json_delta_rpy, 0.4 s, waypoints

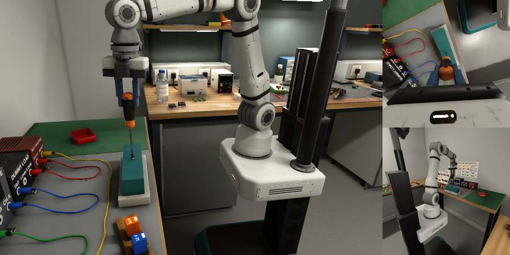R 526 182 262, 1 0 -100, -97 24 -1, 31. Base. Camera 478 882 481, -17 -90 -39, -98 17 2

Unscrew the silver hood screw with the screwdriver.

{"arm": {"position": {"x": 3.0, "y": 0.9, "z": -5.1}, "rotation": {"roll": -0.6, "pitch": 0.3, "yaw": 57.6}, "grip": 0.19}}
